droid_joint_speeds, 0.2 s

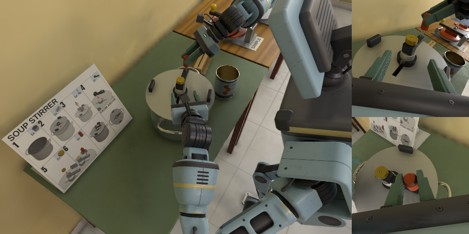R joints 137 40 -95 113 -102 50 40, 550 -46 272, 56 53 -64, 69 -72 0, 24. L joints 80 56 -47 132 -117 38 19, 489 98 240, 55 -79 -26, -82 -57 0, 68. Torso joints 417. Base. Camera 254 633 906, 27 -53 -80, -89 -45 0

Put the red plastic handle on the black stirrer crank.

[-0.08, 0.00, -0.03, 0.03, -0.12, -0.04, 0.06, 1.00, 0.00, 0.00, 0.00, 0.00, 0.00, 0.00, 0.00, 0.38, 0.000, 0.000, 0.000, 0.00]
